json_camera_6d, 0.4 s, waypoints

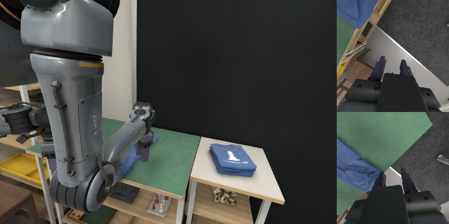R -116 193 734, -7 94 34, 59 31 -74, 44. L -410 206 627, -6 94 33, 21 33 -92, 44. Base. Camera 571, 7 -94 -33
{"right": {"position": [-0.116, 0.193, 0.734], "rotation": [0.804, -0.148, 0.576, 0.591, 0.311, -0.745], "gripper": 0.044}, "left": {"position": [-0.410, 0.206, 0.627], "rotation": [0.976, -0.009, 0.218, 0.208, 0.334, -0.919], "gripper": 0.044}, "base": [0.000, 0.000, 0.000]}

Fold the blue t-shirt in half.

{"right": {"position": [-0.131, 0.198, 0.738], "rotation": [0.456, -0.267, 0.849, 0.888, 0.207, -0.411], "gripper": 0.047}, "left": {"position": [-0.417, 0.193, 0.676], "rotation": [0.994, 0.034, 0.105, 0.088, 0.335, -0.938], "gripper": 0.042}, "base": [0.000, 0.000, 0.000]}
